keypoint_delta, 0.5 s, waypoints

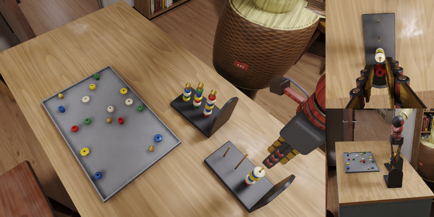R 242 458 178, 0 100 1, 80 0 60, 21. Base. Camera 668, 0 83 55, 100 0 0

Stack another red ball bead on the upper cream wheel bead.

R501537499503500503496500498 B500500500
